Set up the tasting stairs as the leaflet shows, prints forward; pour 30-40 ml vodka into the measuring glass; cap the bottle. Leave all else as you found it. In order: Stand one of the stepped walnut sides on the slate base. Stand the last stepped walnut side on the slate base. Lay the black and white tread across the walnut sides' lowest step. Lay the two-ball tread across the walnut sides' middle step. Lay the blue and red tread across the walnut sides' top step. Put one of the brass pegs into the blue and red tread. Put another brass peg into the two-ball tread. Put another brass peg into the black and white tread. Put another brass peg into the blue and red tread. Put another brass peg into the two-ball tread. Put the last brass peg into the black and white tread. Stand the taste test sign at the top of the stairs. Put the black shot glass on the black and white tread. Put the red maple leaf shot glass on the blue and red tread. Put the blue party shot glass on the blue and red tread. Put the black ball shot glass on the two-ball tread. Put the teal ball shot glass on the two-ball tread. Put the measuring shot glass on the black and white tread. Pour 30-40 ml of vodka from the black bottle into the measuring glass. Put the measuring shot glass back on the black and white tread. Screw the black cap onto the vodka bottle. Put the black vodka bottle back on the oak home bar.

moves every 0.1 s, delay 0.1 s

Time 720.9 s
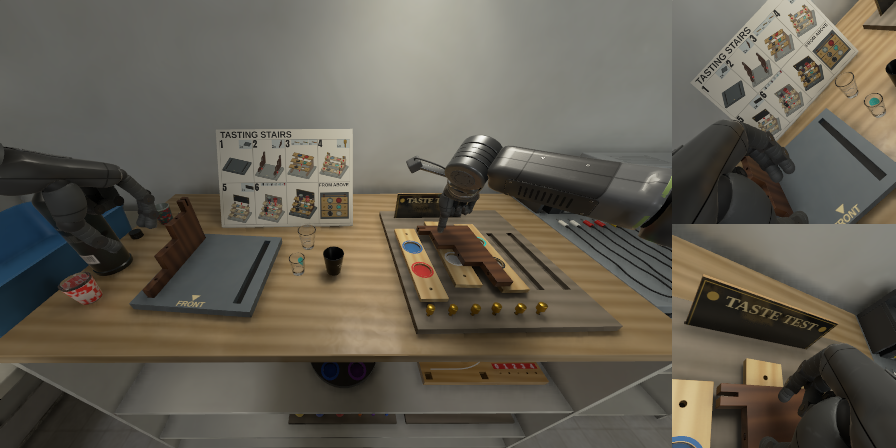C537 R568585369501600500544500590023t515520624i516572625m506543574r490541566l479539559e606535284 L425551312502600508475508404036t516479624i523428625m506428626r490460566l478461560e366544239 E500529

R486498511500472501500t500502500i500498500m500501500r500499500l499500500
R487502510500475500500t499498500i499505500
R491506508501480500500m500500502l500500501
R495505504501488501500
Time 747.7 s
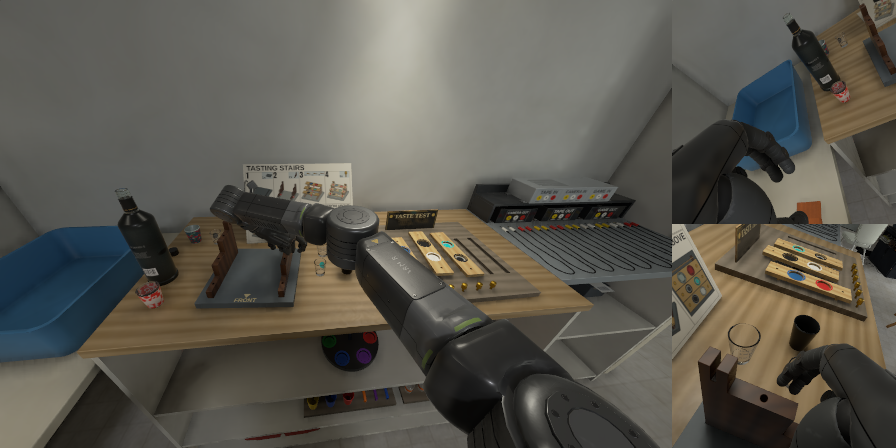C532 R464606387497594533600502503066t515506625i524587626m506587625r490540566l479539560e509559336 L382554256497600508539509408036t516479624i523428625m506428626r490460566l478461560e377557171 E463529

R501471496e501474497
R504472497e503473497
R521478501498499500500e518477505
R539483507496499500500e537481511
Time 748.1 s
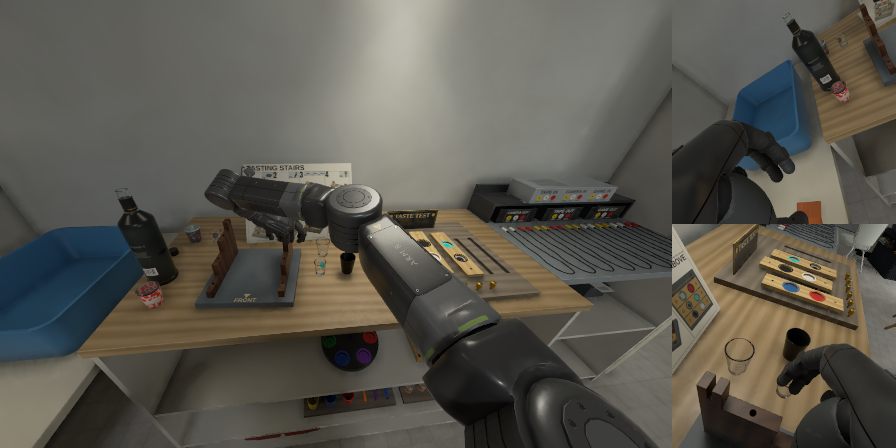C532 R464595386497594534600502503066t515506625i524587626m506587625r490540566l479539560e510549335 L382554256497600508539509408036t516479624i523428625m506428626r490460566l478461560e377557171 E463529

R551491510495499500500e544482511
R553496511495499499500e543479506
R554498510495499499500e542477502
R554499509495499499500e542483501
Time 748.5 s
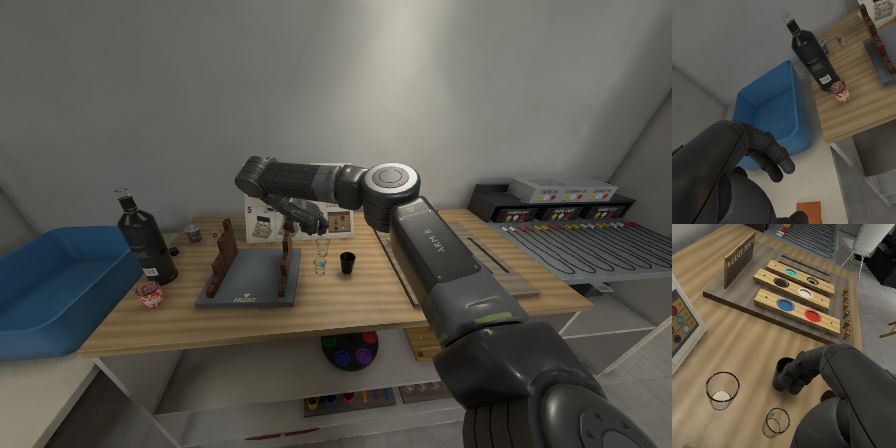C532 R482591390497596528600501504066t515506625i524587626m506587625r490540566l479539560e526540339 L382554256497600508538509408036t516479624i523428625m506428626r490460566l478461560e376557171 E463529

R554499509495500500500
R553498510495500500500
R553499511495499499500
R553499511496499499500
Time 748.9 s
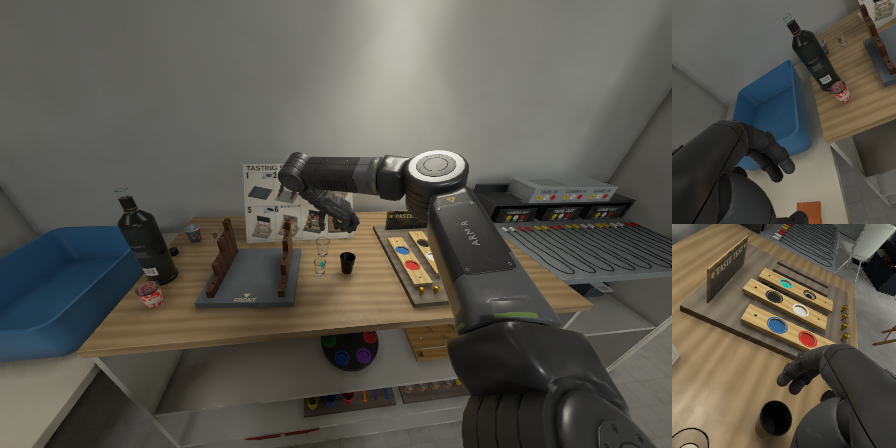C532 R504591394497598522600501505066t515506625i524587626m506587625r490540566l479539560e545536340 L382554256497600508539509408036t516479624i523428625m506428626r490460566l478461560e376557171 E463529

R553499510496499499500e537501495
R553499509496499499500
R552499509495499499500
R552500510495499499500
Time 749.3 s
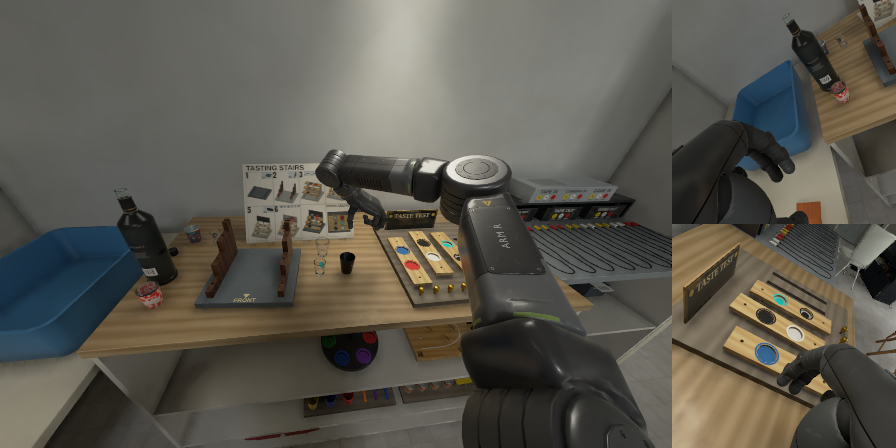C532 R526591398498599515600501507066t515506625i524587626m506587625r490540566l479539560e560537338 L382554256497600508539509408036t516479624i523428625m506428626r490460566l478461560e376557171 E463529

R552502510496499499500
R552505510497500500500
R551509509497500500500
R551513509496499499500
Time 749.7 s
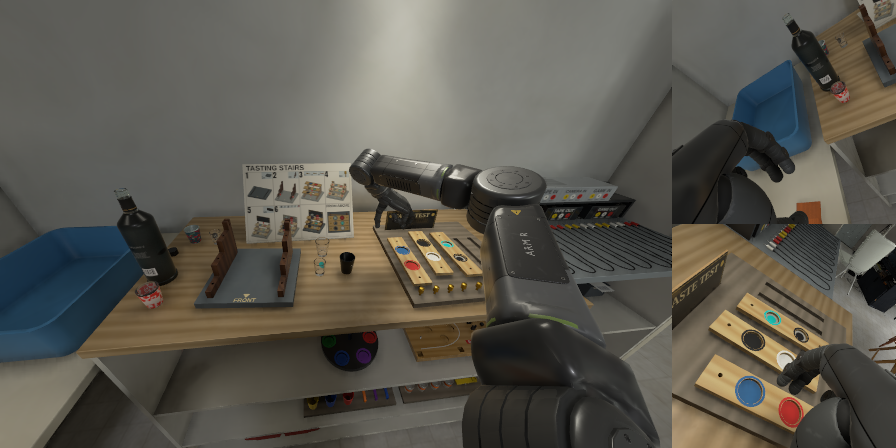C532 R547592403499600509600501508066t515506625i524587626m506587625r490540566l479539560e572541335 L382554256497600508539509408036t516479624i523428625m506428626r490460566l478461560e376557171 E463529

R549516509497499499500
R548518509497499499500
R548518509497499499500
R545519509498500499500
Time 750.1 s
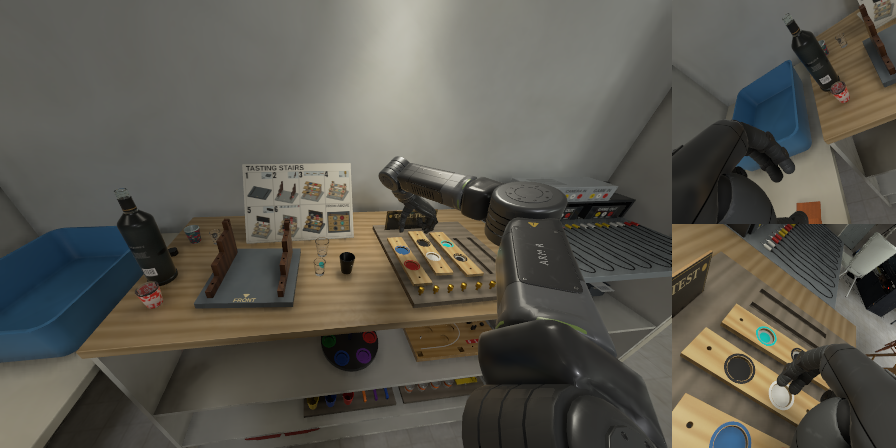C532 R568599407499600503600500510066t515506625i524587626m506587625r490540566l479539560e580546333 L382554256497600508539509408036t516479624i523428625m506428626r490460566l478461560e376557171 E463529

R537521507499500499500
R524521504499500500500
R511513501
R503504500
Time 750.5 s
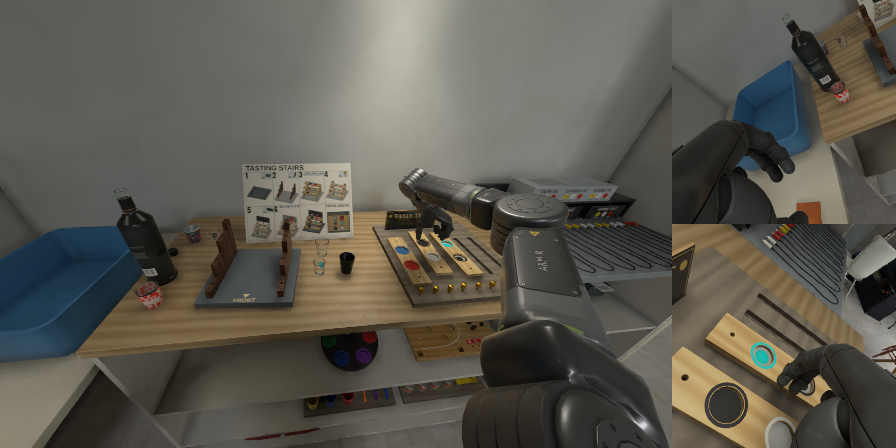C532 R584608410500600500600500510066t515506625i524587626m506587625r490540566l479539560e583550332 L382554256497600508539509408036t516479624i523428625m506428626r490460566l478461560e376557171 E463529

hold
hold
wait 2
R499499499
R498498499
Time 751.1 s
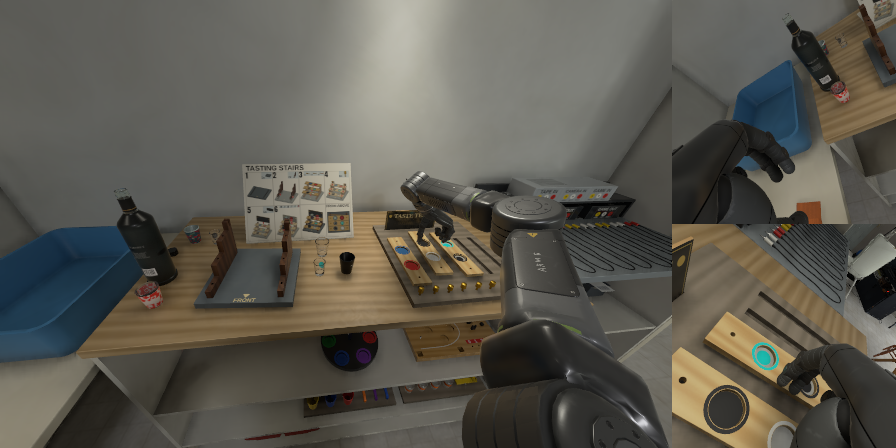C532 R585610410500600500600500510066t515506625i524587626m506587625r490540566l479539560e583551332 L382554256497600508539509408036t516479624i523428625m506428626r490460566l478461560e376557171 E463529

hold
hold
hold
R499509498
R499520498e500511501 Le500501500
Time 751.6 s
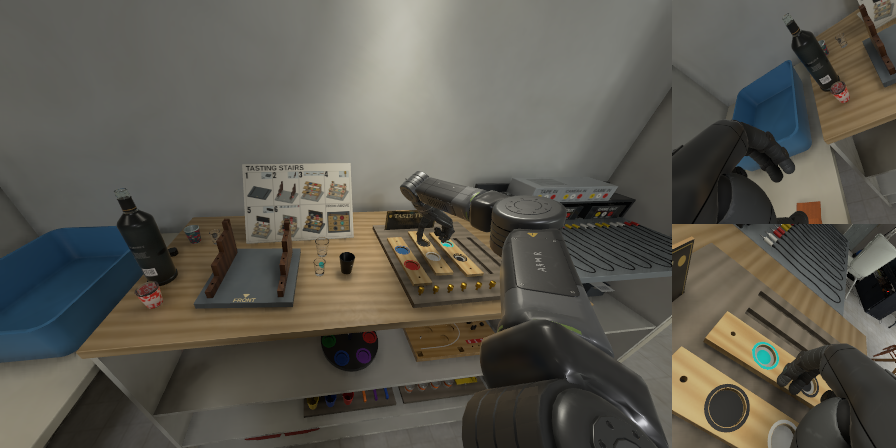C532 R585609410500600500600500510066t515506625i524587626m506587625r490540566l479539560e583551332 L382554256497600508539509408036t516479624i523428625m506428626r490460566l478461560e376557171 E463529

R499523498
R499520499
R499515499
R499512499
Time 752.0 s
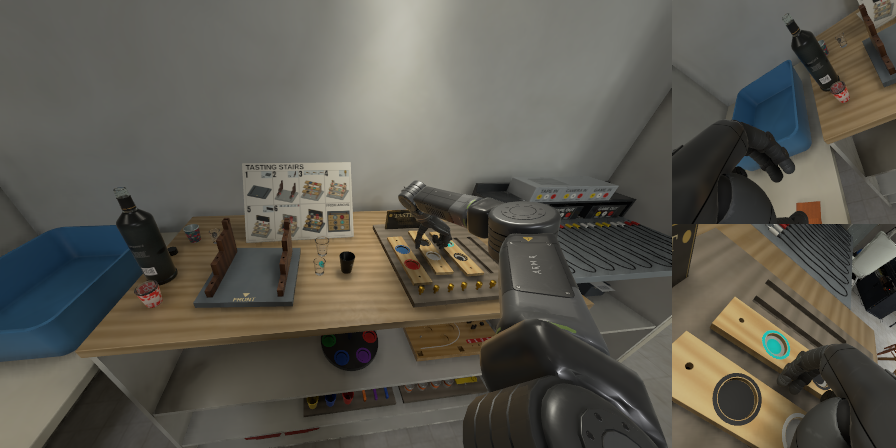C532 R584618409500600500600500510066t515506625i524587626m506587625r490540566l479539560e583554332 L382554256497600508539508408036t516479624i523428625m506428626r490460566l478461560e376557171 E463529

R499506500
hold
hold
hold
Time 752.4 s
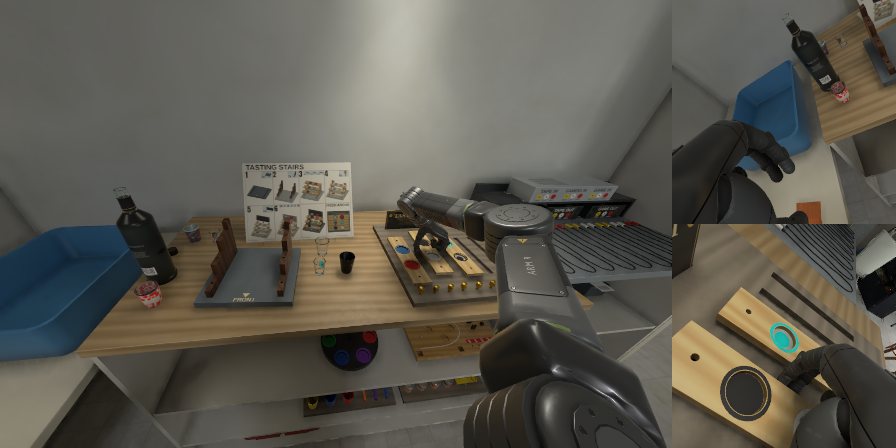C532 R584621410500600500600500510066t515506625i524587626m506587625r490540566l479539560e582556333 L382554256497600508539509408036t516479624i523428625m506428626r490460566l478461560e376557171 E463529

Rt500504500i500497500m500495500
hold
Ri500497500m500495500
Rt500503500i500496500m500501500
Rt500503500m500501500
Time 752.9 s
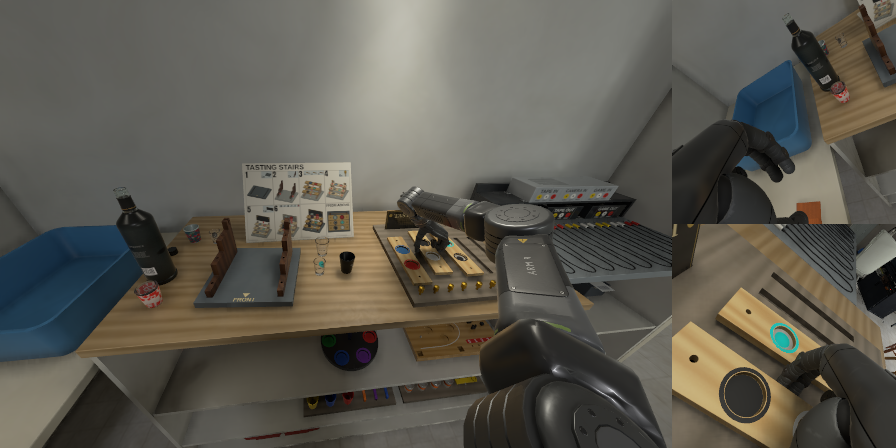C532 R584621410500600500600500510059t515509625i524584626m506583625r490540566l479539560e582555333 L382554256497600508539509408036t516479624i523428625m506428626r490460566l478461560e376557171 E463529

Rt500503500i500496500
Rt500503500i500501500
Ri500499500m500498500
Rt500509499i500496499m500495499r500500498l500500498
Rt501515498i499491499m500492499r500500497
R500493499t501516498i499491499m500492499l501500497
R500484499t501517498i499489499m500490499r500500497l501501497
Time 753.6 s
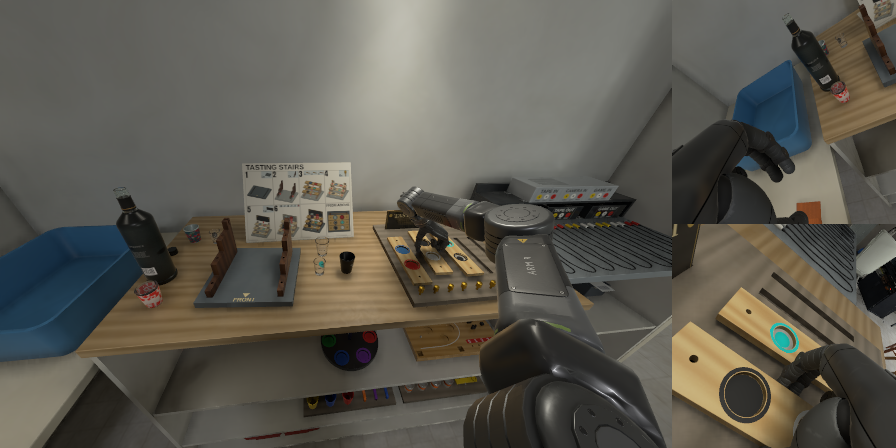C532 R584621410500600500600500510054t515513624i524582625m507582625r490540564l479539558e582555333 L382554256497600508539509408036t516479624i523428625m506428626r490460566l478461560e376557171 E463529

R491475496500498499500r500500497
R477469491500494499500t501518497l500500498
R463466487500491500500r500500497l500500498
R457466485500490500500
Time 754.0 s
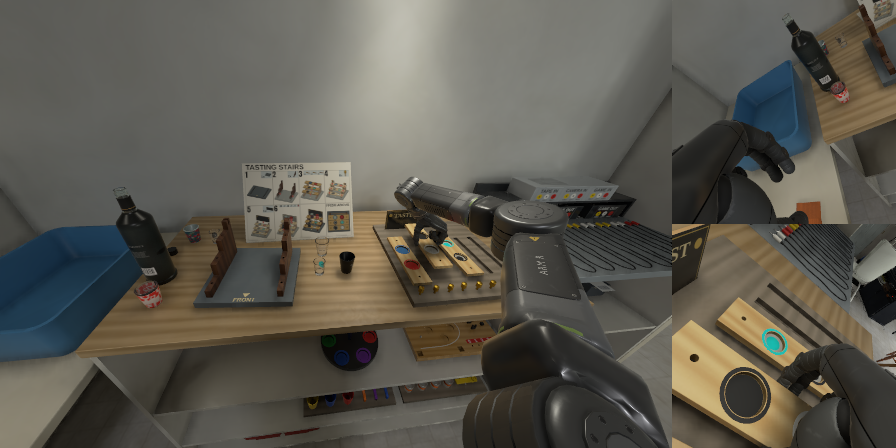C532 R578611407500600500599500515053t515513624i524581625m507581626r490540561l479540555e584553332 L382554256497600508539508408036t516479624i523428625m506428626r490460566l478461560e376557171 E463529

R456468484499490499500r500501497l500501498e498487499
R454468484499489499500
R455468484499489500500
R454469484499489500500m499491498r500501498l500501498
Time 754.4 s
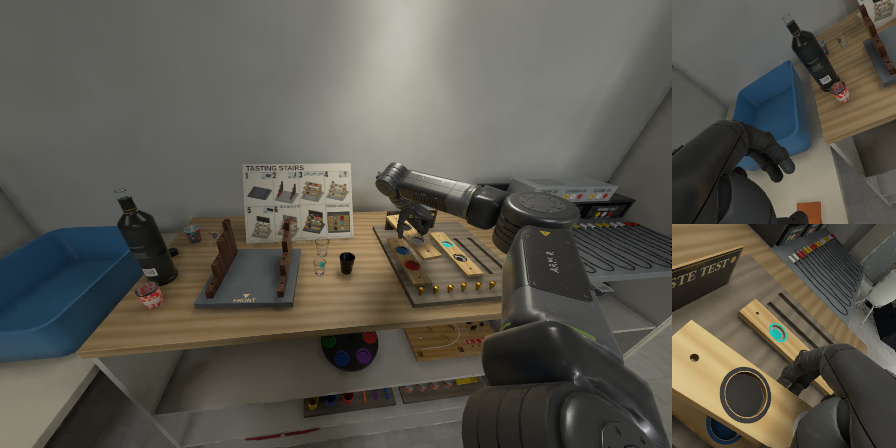C532 R560599401501600500595499530053t515513624i524581625m507581626r490541558l478540553e584549331 L382554256497600508539509408036t516479624i523428625m506428626r490460566l478461560e376557171 E463529

R453471484499488500500
R451476483499487500500e485486505
R450482483499486500500r500502499e483485505
R449487482499484499500
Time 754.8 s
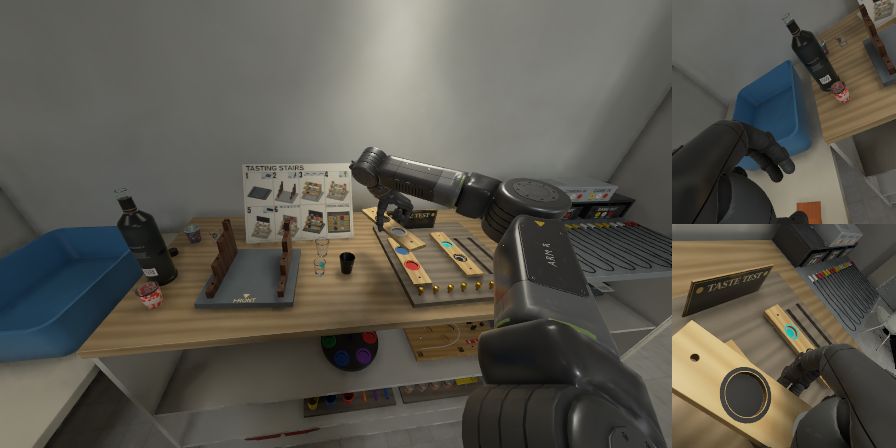C532 R540588394502600499588499547053t515513624i523581625m506581625r490541556l478541551e579544333 L382554256497600508539509408036t516479624i523428625m506428626r490460566l478461560e376557171 E463529

R448493482499483499500
R447496481499483500500
R447498481499483500500
R447499481499482500500e473490506
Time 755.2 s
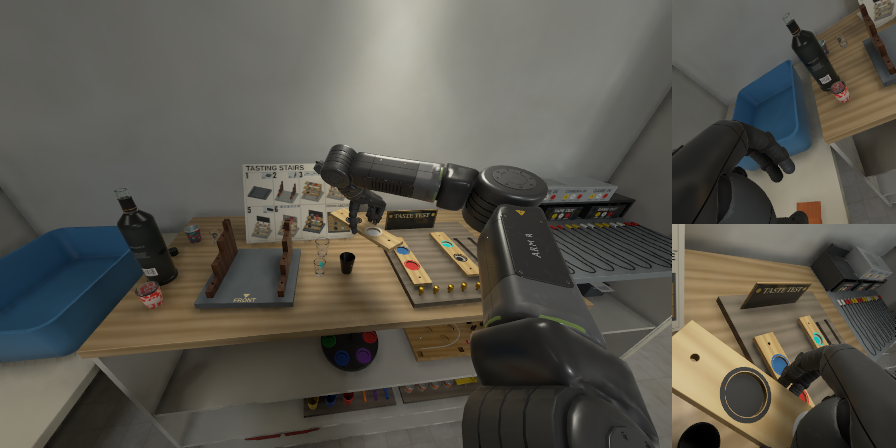C532 R518585387503600499575498567053t515513624i523581625m506581625r490543556l478541551e571540336 L382554256497600508539508408036t516479624i523428625m506428626r490460566l478461560e376557171 E463529

R446499481499482500500e471489505
R447498482500483500500e468491505
R447499481500482500500e469493504
R447499481499482500500
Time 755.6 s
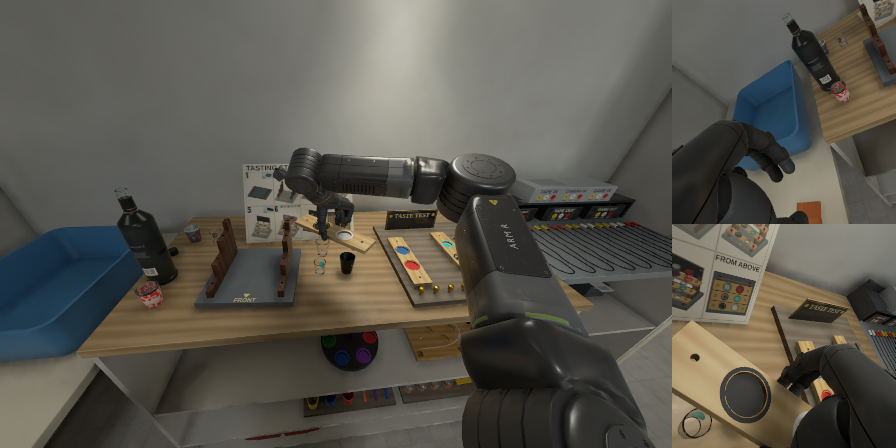C532 R496585379505600499555498583053t515513624i523581625m506581625r490543556l478541551e558536338 L382554256497600508539509408036t516479624i523428625m506428626r490460566l478461560e376557171 E463529

R448499482499483500500
R448499482499483500500
R448498482500482500500e465496499
R448499481500482500500e464496497
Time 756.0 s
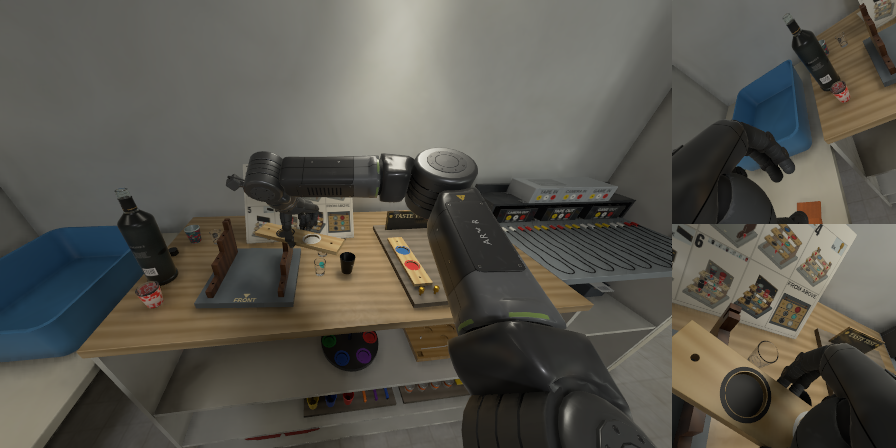C532 R477585372506600499535499594053t515513624i523581625m506581625r490543556l478541551e544534339 L382554256497600508539508408036t516479624i523428625m506428626r490460566l478461560e376557171 E463529

R449499481500483500500e463498496
R449500481499483500500e464498494
R451508483499483500500
R458522485500485500500
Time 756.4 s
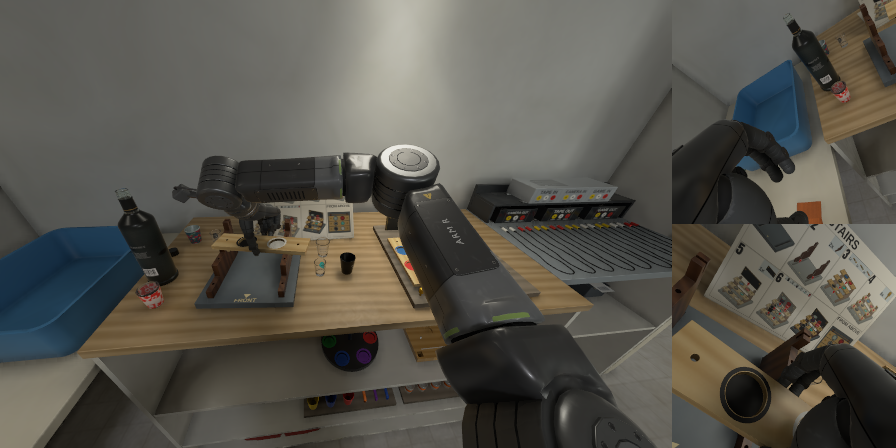C532 R452586363507600500507500600053t515513624i523581625m506581625r490543556l478541551e528533337 L382554256497600508539509408036t516479624i523428625m506428626r490460566l478461560e377557171 E463529

R471535489500490500500
R486547495500495501500
R498549500e493523504
R503542503e496518503
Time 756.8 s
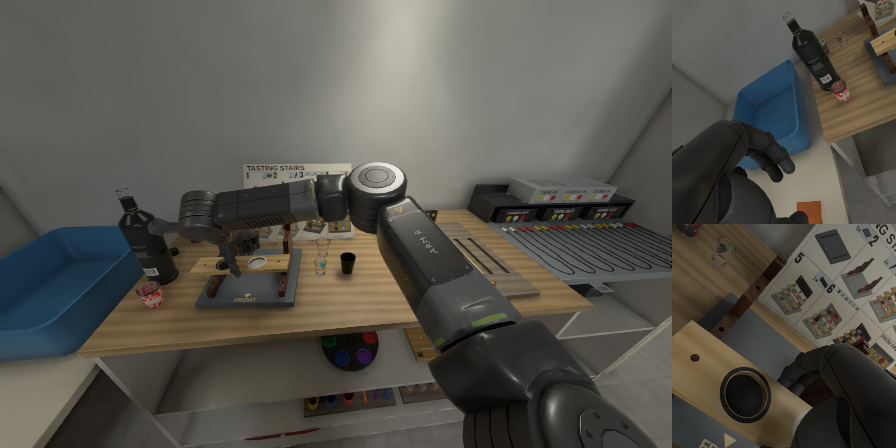C532 R441602360507600500495500600053t515513624i523581625m506581625r490543556l478541551e518541337 L382554256497600508539508408036t516479624i523428625m506428626r490460566l478461560e377557171 E463529

R502527503
R501513501
hold
Rt500518498
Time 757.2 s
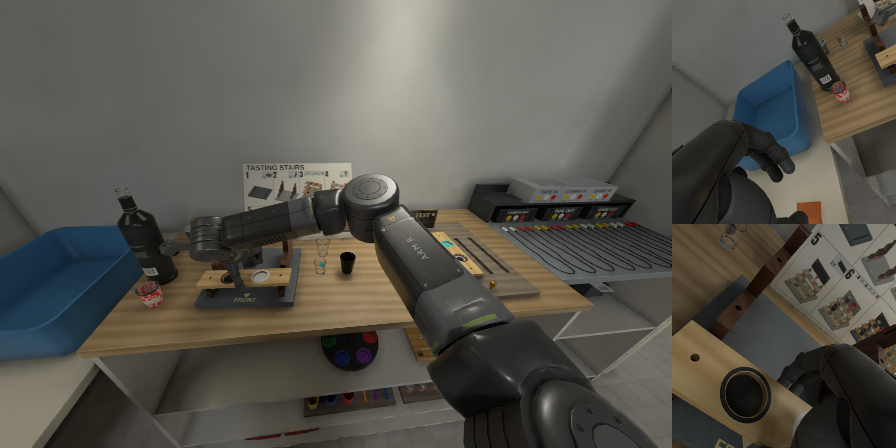C532 R441612360507600500495500600053t515513624i523581625m506581625r490543556l478541551e517546338 L382554256497600508539509408036t516479624i523428625m506428626r490460566l478461560e377557171 E463529

hold
hold
hold
R504499501
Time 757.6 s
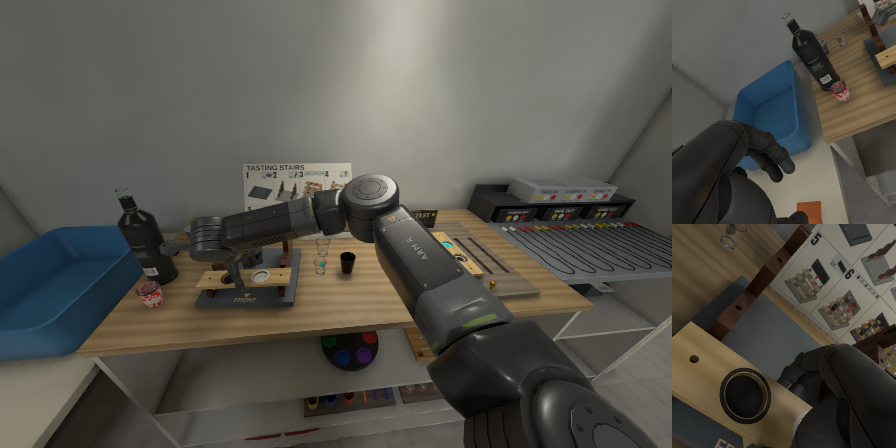C532 R441612360507600500495500600053t515513624i523581625m506581625r490543556l478541551e517546338 L382554256497600508539509408036t516479624i523428625m506428626r490460566l478461560e377557171 E463529

hold
hold
hold
R501500501501500499500
R500502502501500498500
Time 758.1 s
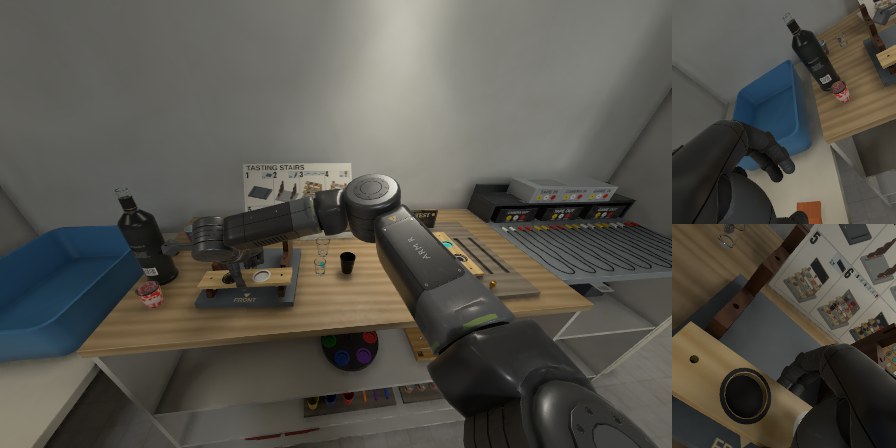C532 R442612361507600500495500600053t515513624i523581625m506581625r490543556l478541551e518546338 L382554256497600508539509408036t516479624i523428625m506428626r490460566l478461560e377557171 E463529

R500504502
R501504501
R501503501501500500500
R500501501
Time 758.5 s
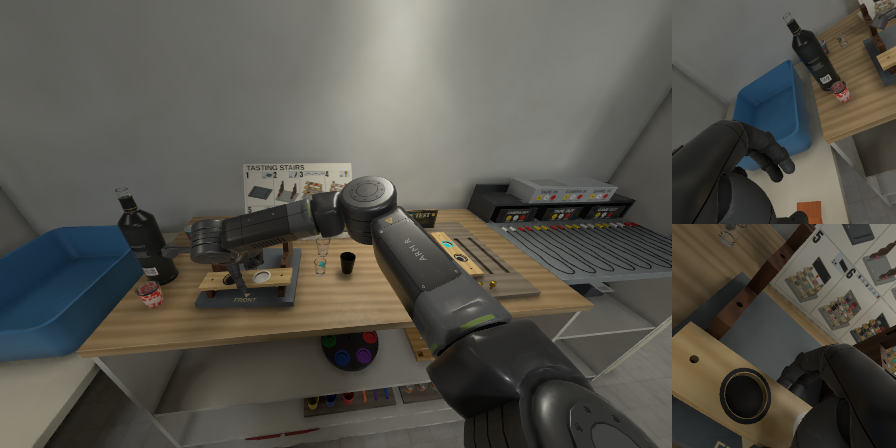C532 R441614361509600501495499600053t515513624i523580625m506581625r490543556l478541551e516547338 L382554256497600508539508408036t516479624i523428625m506428626r490460566l478461560e377557171 E463529

R499499500
R499499500500500501500
R499500500500500503500
R501501500500500504500
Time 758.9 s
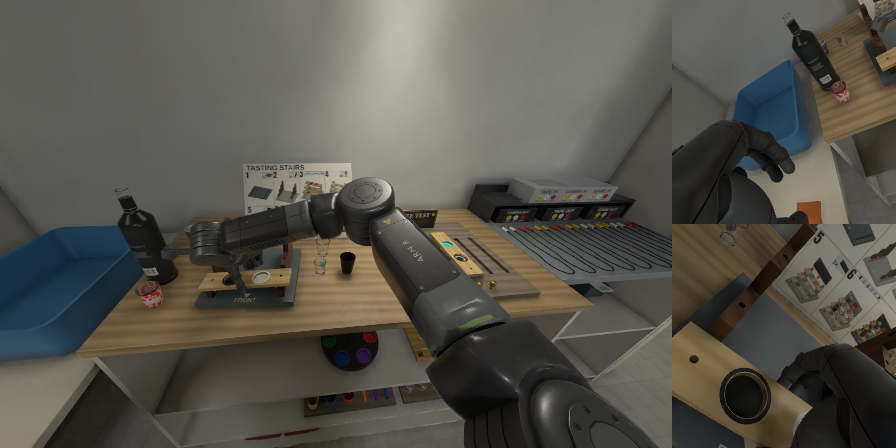C532 R441615362509600502495499600053t515513624i523580625m506581625r490543556l478541551e515548337 L382554256497600508539509408036t516479624i523428625m506428626r490460566l478461560e377557171 E463529

R502501500499500504500
R503502500499500504500
R503502499500500503500
hold
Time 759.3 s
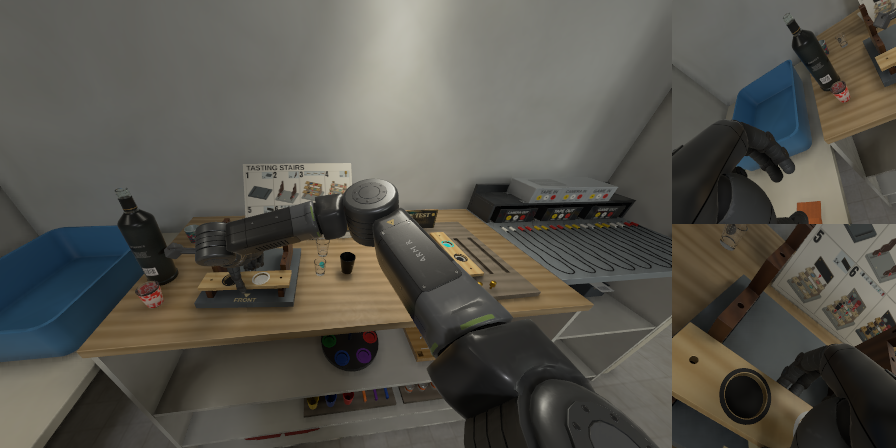C532 R440616362503600501495499600053t514513624i523580625m506581625r490543556l478541551e518549338 L382554256497600508539509408036t516479624i523428625m506428626r490460566l478461560e377557171 E463529

R502500500
R502500500
hold
hold
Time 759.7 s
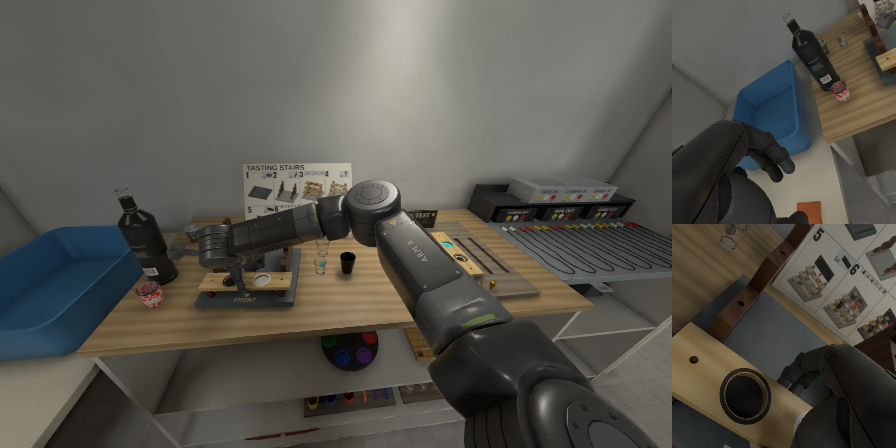C532 R441617362502600501495499600053t514513624i523580625m506581625r490543556l478541551e519549339 L382554256497600508539509408036t516479624i523428625m506428626r490460566l478461560e377557171 E463529

R501499500
hold
Rt502514498i499493499m500494498
Rt501505500i500498500m500498500
Rt500499500i500501500m500501500
Rt500499500i500501500m500501500
Rt500498500i500502500m500502500
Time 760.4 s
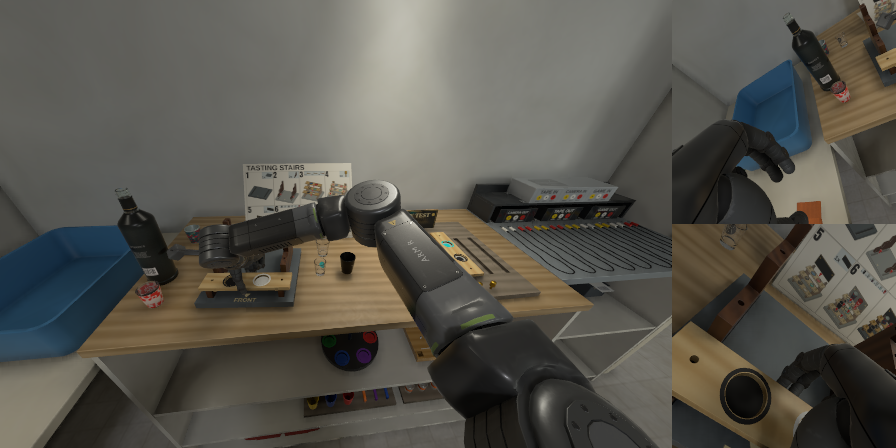C532 R441617362502600501495499600056t515511624i523582625m506582626r490543556l478541551e519549339 L382554256497600508539509408036t516479624i523428625m506428626r490460566l478461560e377557171 E463529

Rt500498500i500502500m500502500
Rt500494500i500505500m500505500r500499501l500499501
Rt500493500i500507500m500507500r500499502l501498503
Rr500498506l501498505
Rr500499504
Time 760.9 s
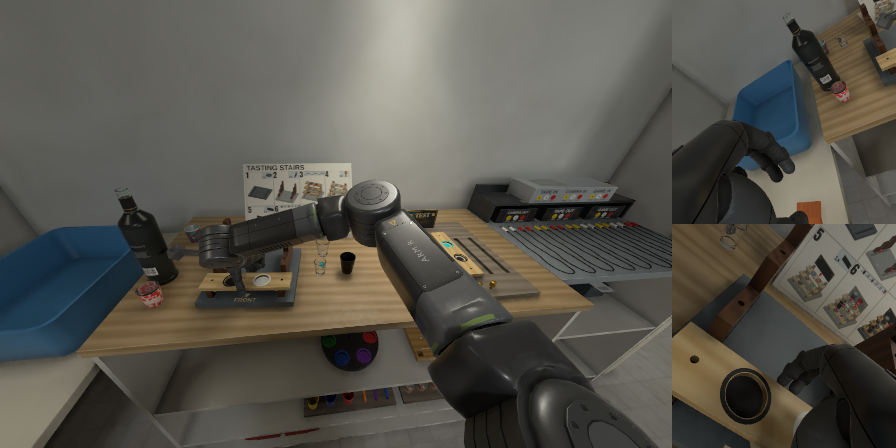C532 R441617362502600501495499600068t514505625i523588626m506588625r490542557l478540553e518549339 L382554256497600508539509408036t516479624i523428625m506428626r490460566l478461560e377557171 E463529

Rr500497504
Rr500498503l500500502
R501498499r500498503
R501495499l500500502
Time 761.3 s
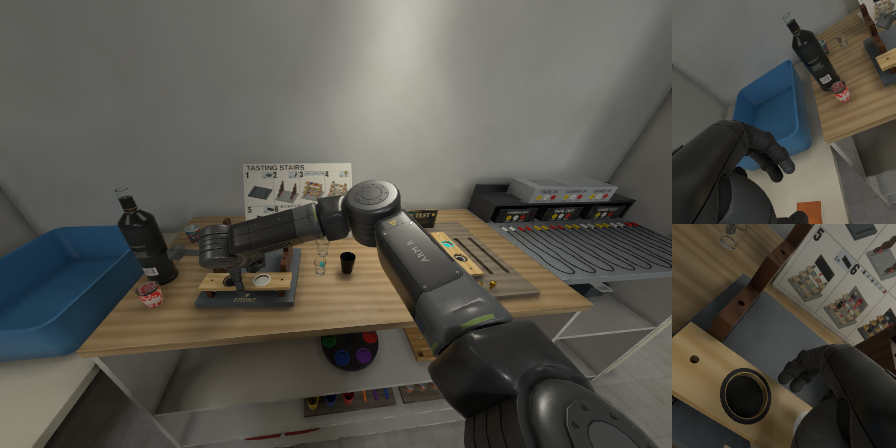C532 R441617362502600501495499600072t514503624i523590625m506590625r491539563l479539556e518549339 L382554256497600508539509408036t516479624i523428625m506428626r490460566l478461560e377557171 E463529

R501491500r500500502l500500502
R502483500r500501501
R503476498l500500502
R507469487r500501501e507481498 Le500500500
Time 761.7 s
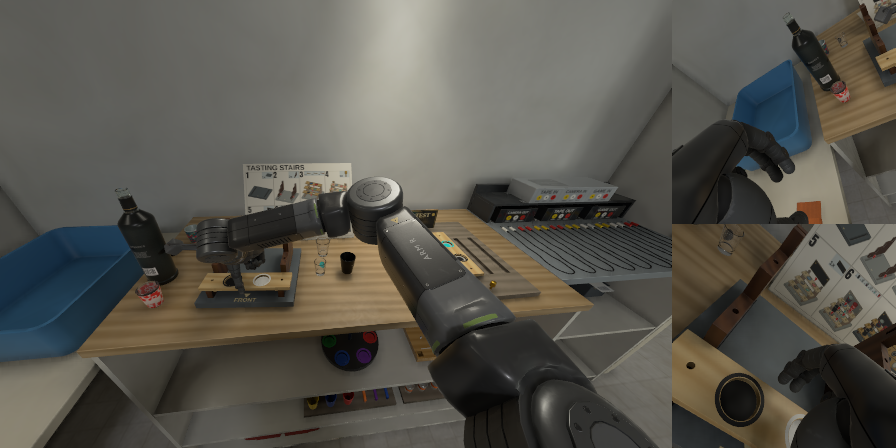C532 R441612362502600501495499600072t514503624i523590625m506590625r491539565l478539559e519548339 L382554256497600508539508408036t516479624i523428625m506428626r490460566l478461560e377557171 E463529

R512465474e511477498
R516463468e512475497
R516466469e510480497
R510477480
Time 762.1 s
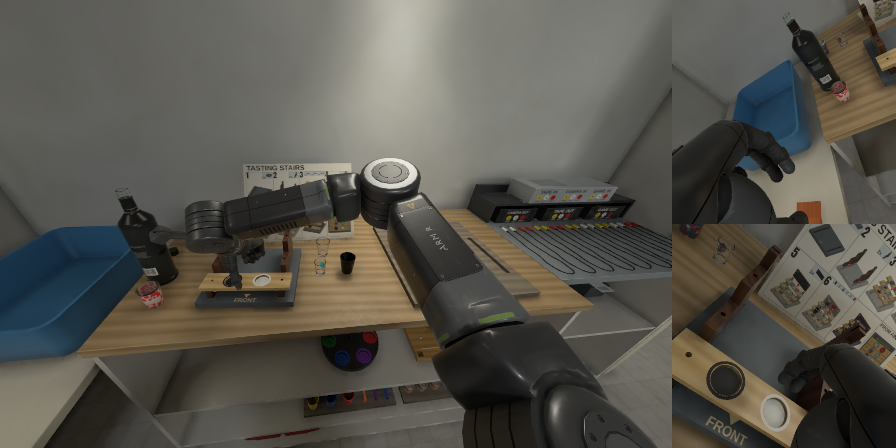C532 R445598352502600502495498600072t514503624i523590625m506590625r491540566l478539560e523539338 L382554256497600508539509408036t516479624i523428625m506428626r490460566l478461560e377557171 E463529

hold
hold
hold
hold
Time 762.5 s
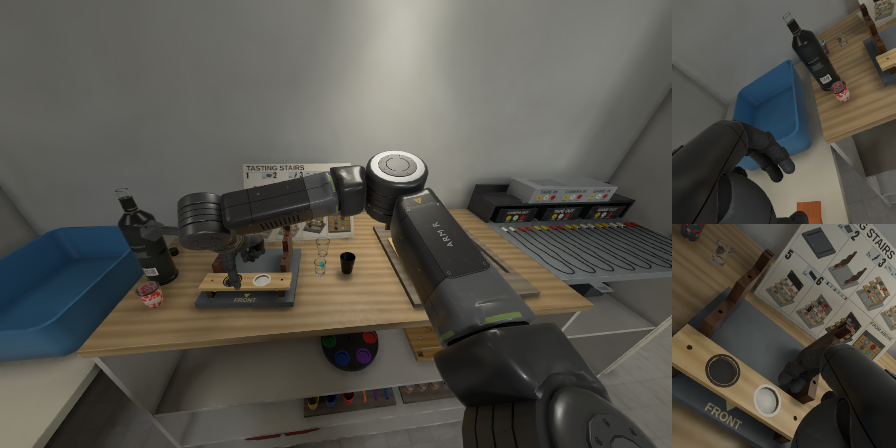C532 R447594348502600501495499600072t514503624i523590625m506590625r491540566l478539560e525536338 L382554256497600508539508408036t516479624i523428625m506428626r490460566l478461560e377557171 E463529

hold
hold
R502499499
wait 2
R501498500
hold
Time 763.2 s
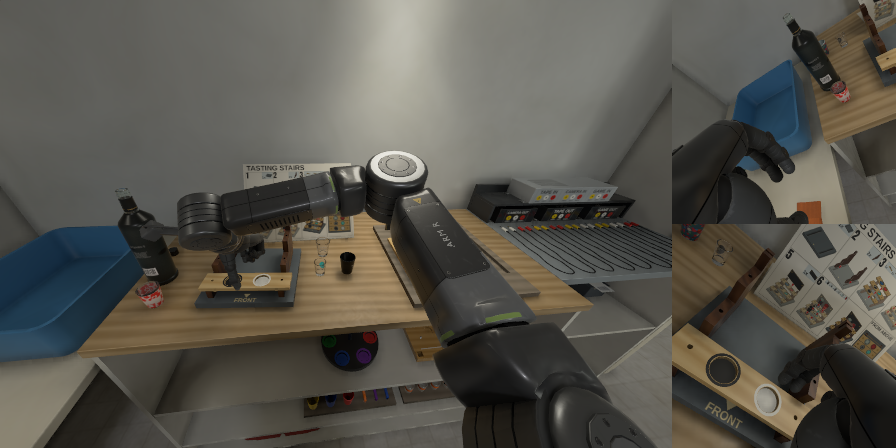C532 R447595348502600501495499600072t514503624i523590625m506590625r491540566l478539560e525536338 L382554256497600508539509408036t516479624i523428625m506428626r490460566l478461560e377557171 E463529

B500496500
B500484499
B499469499
B499455498
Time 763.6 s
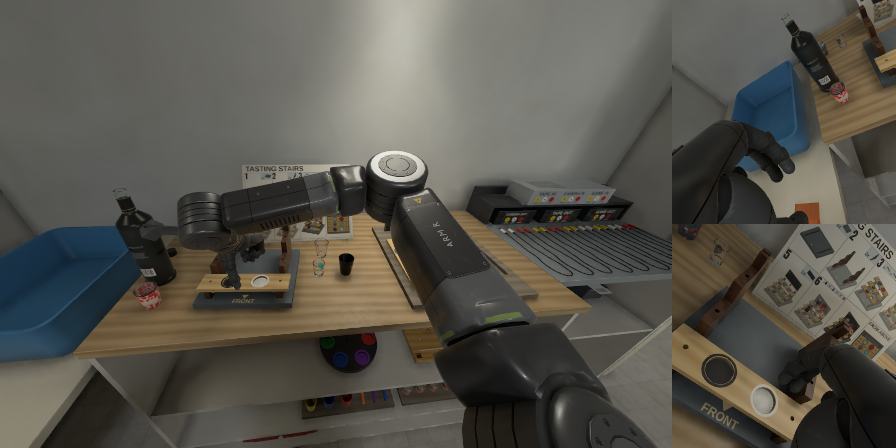C532 R448594349503600502495498600072t514503624i523590625m506590625r491540566l478539560e526536338 L383555257498600508539509408036t516479624i523428625m506428626r490460566l478461560e377557172 E463529

B499447497
B499445497
B499451498
B499464499
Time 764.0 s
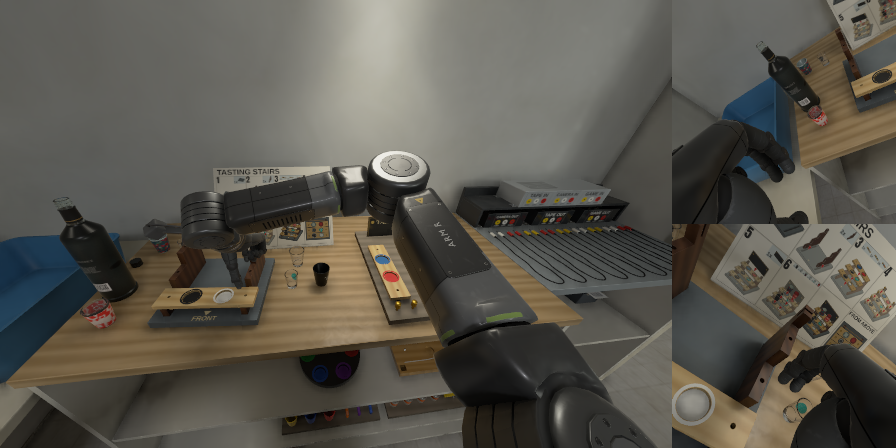C532 R447594348502600501495499600072t514503624i523590625m506590625r491540566l478539560e522536335 L382554256496600508538508408036t516479624i523428625m506428626r490460566l478461560e373557169 E463529

B500479499
hold
hold
hold
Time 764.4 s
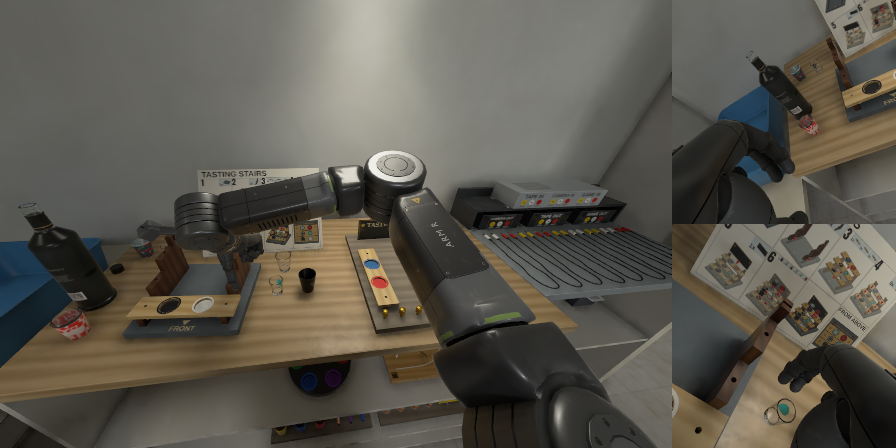C532 R446594347502600501495499600072t514503624i523590625m506590625r491540566l478539560e523536337 L381554255497600508539508408036t516479624i523428625m506428626r490460566l478461560e376557170 E463529

hold
hold
hold
hold
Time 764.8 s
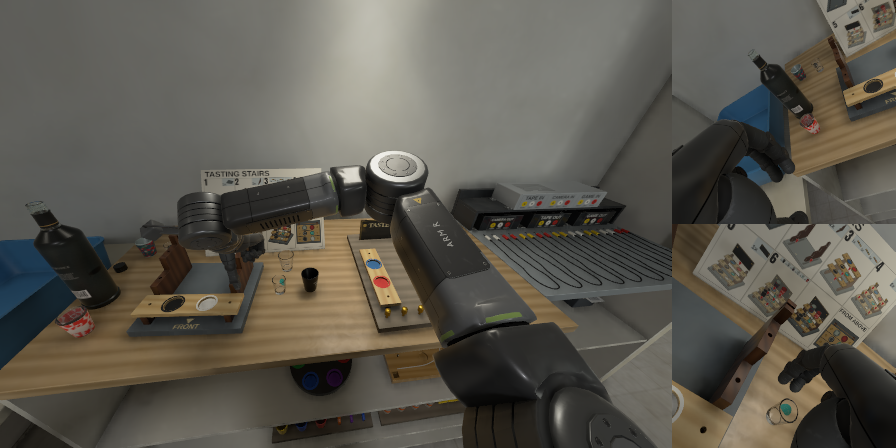C532 R447594348502600501495499600072t514503624i523590625m506590625r491540566l478539560e525536337 L382554256497600508539509408036t516479624i523428625m506428626r490460566l478461560e376557171 E463529

hold
hold
hold
E502502
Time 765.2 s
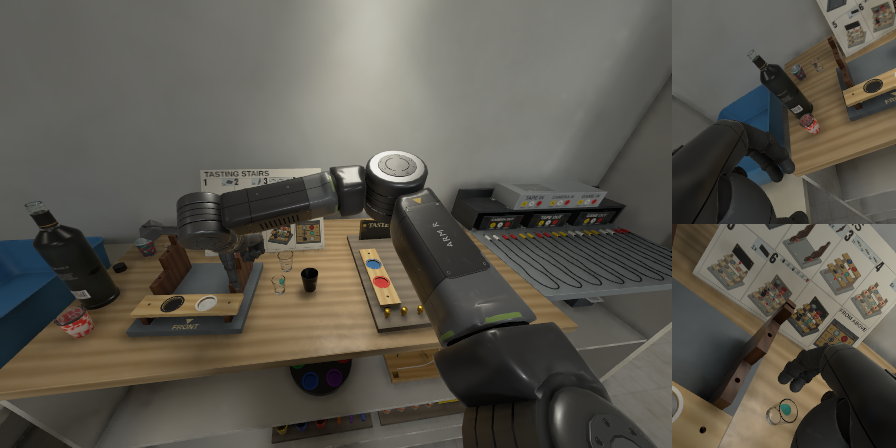C532 R447594348502600501495499600072t514503624i523590625m506590625r491540566l478539560e525536338 L382554256497600508539509408036t516479624i523428625m506428626r490460566l478461560e377557171 E463529

E512516
E527536
E536548
E532542
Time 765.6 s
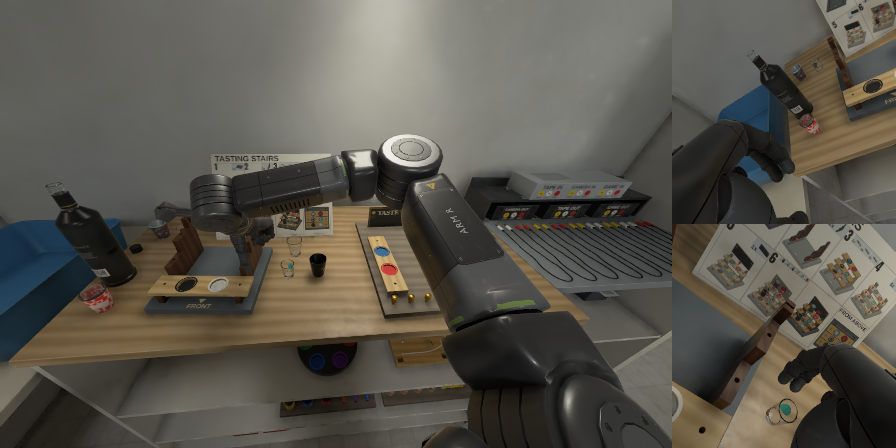C537 R454592352502600501501499600072t514503624i523590625m506590625r491540566l478539560e531534336 L384552264497600508533509406036t516479624i523428625m506428626r490460566l478461560e373555179 E466533

hold
hold
hold
hold
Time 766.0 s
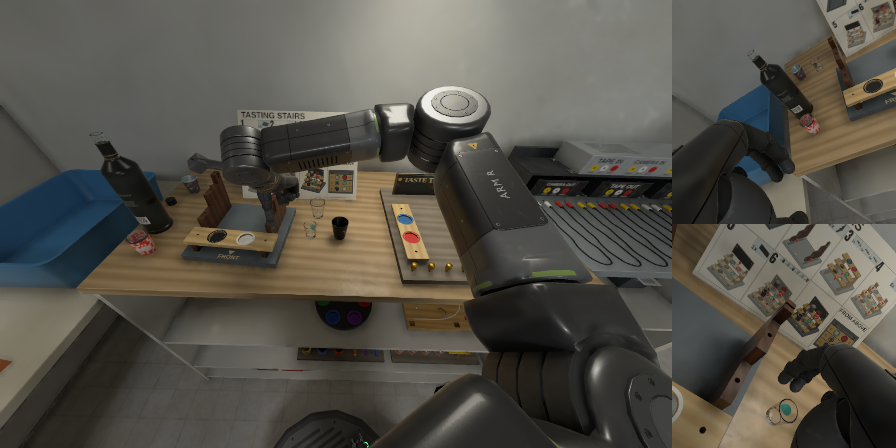C543 R465590356502600501510499599072t514503624i523590625m506590625r491540566l478539560e541531334 L388550275498600508524509403036t516479624i523428625m506428626r490460566l478461560e370552191 E471540

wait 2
R523501503500492500500t501501500i500499500m500499500
R545502506500485500500
R558503508500482501500t501507500i500497500m500496499r499500499l501500499
R556503507499482501500t500501500i501500500m500499500r499500500l501500500e570509490
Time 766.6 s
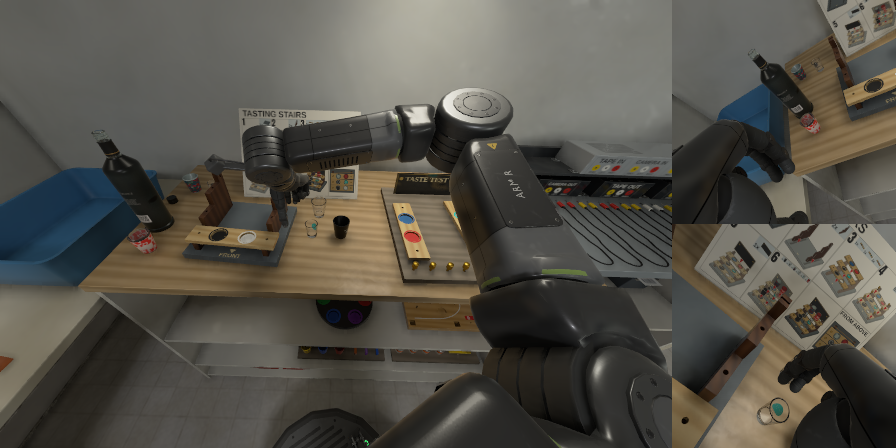C544 R475590358503600501500499600071t515503624i523589625m506589625r491540566l478539560e553532335 L388550275498600508524508403036t516479624i523428625m506428626r490460566l478461560e370552192 E471540

R554504507499481500500t500507500i500496500m500496500l500500499e569512484
R552503507500481500500t500499500i500499500m500500501r500500501l500500501e567514478
R553503507500481500500
R554504507499482500500i500501500m500501500
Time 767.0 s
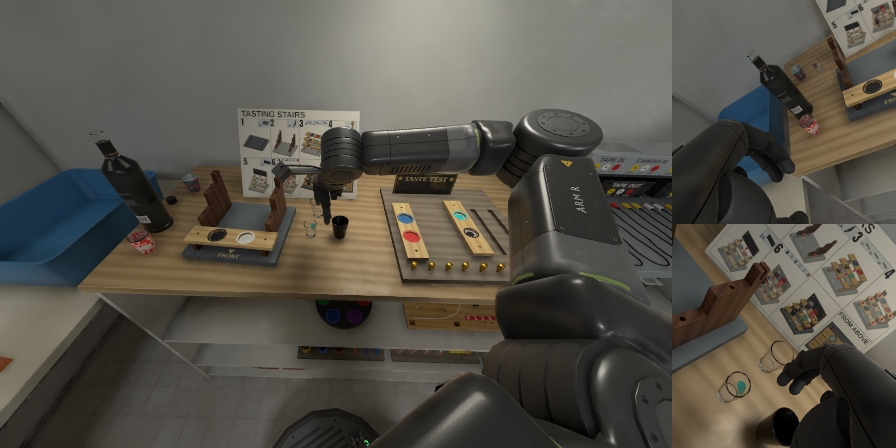C544 R496592361501600501473499596063t515508625i524586625m506586625r490540566l478539559e581537329 L388549275498600508524509403036t516479624i523428625m506428626r490460566l478461560e369552192 E471540

R555504508499482500500
R554503508500481500500l500500499
R553503508500481500500
R553504508500482500500
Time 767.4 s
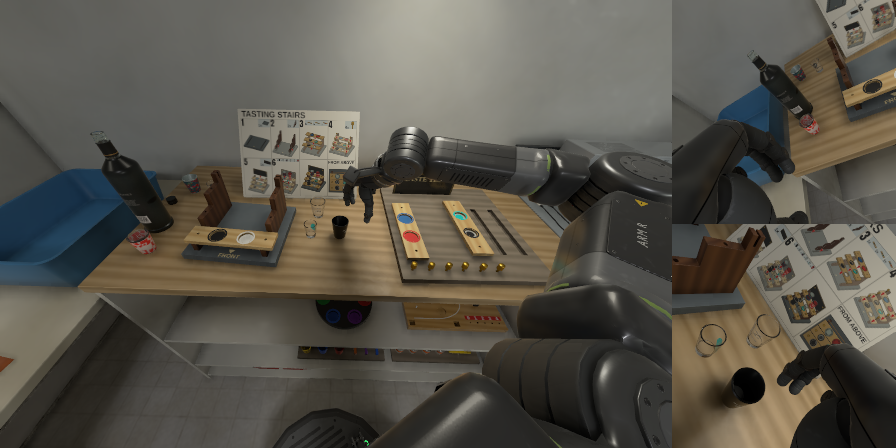C544 R518594365501600501448499586066t515506625i524587625m506587625r490540566l479539560e605547315 L388549275498600508524509403036t516479624i523428625m506428626r490460566l478461560e369552192 E471540

R553504508500481500500
R552504508500481499500
R552504508500481499500
R553504508500481500500
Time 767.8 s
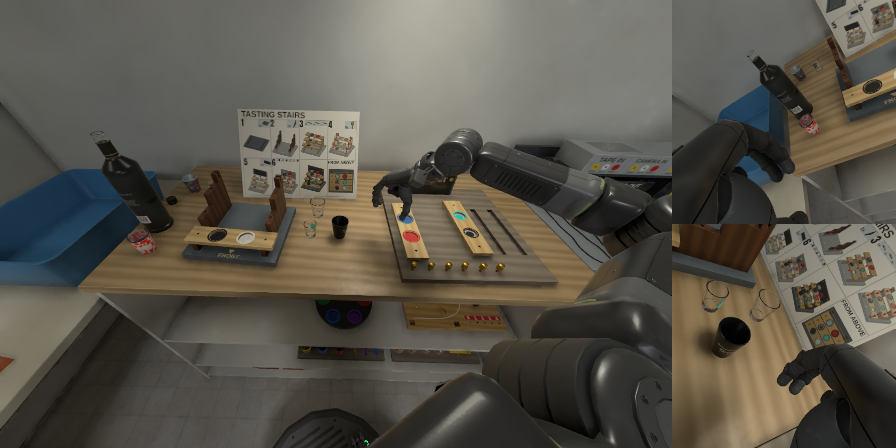C544 R540596368500600501428499569066t515506625i524587625m506587625r490540566l478539559e616555301 L388549275498600508524509403036t516479624i523428625m506428626r490460566l478461560e369552192 E471540

R553503508500481500500
R552503508500481499500
R552504508500481499500
R552504508499481499500
